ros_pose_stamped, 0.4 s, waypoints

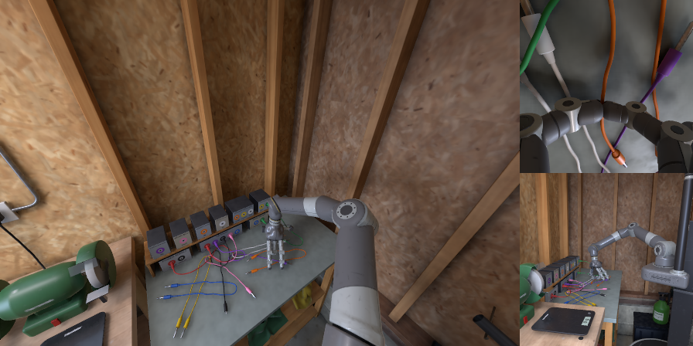R 628 13 13, -21 7 -97, -98 2 21, 0, tips 0 -15 158, 30 106 170, 0 4 161, -30 106 171. Base. Camera 30 147 847, 86 -9 -49, -11 -99 0
pose: {position: {x: 0.6285, y: 0.0128, z: 0.0131}, orientation: {x: 0.692, y: -0.712, z: -0.102, w: 0.050}}
gripper: {position: 0.0000}
thumb: {thumb_x: 0.0000, thumb_y: -0.0149, thumb_z: 0.1582}
index: {index_x: 0.0303, index_y: 0.1060, index_z: 0.1704}
middle: {middle_x: 0.0000, middle_y: 0.0041, middle_z: 0.1607}
ring: {ring_x: -0.0303, ring_y: 0.1060, ring_z: 0.1706}
base: {forward: 0.0000, left: 0.0000, turn_left: 0.000}

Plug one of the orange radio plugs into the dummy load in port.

pose: {position: {x: 0.6276, y: -0.0205, z: 0.0061}, orientation: {x: 0.655, y: -0.749, z: -0.095, w: 0.036}}
gripper: {position: 0.0005}
thumb: {thumb_x: 0.0000, thumb_y: -0.0019, thumb_z: 0.1502}
index: {index_x: 0.0303, index_y: 0.0968, index_z: 0.1760}
middle: {middle_x: 0.0000, middle_y: -0.0170, middle_z: 0.1454}
ring: {ring_x: -0.0303, ring_y: 0.0980, ring_z: 0.1756}
base: {forward: 0.0001, left: 0.0000, turn_left: 0.000}
